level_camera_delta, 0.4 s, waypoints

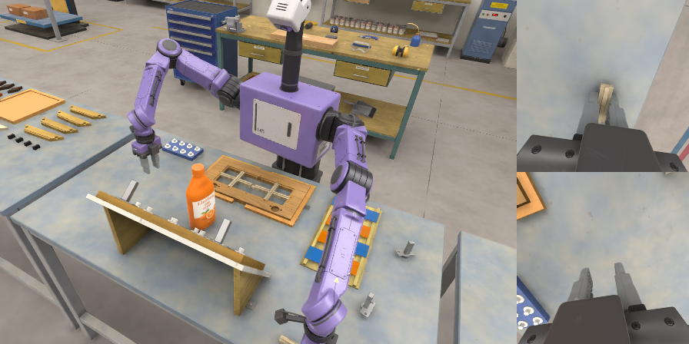R -378 757 991, 0 100 0, -58 0 -82, 35. L 165 850 364, 0 100 0, -46 0 -89, 15. Base. Camera 865, 2 61 79, 100 -4 0

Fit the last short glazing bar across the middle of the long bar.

R500500500 L500463500500500500485
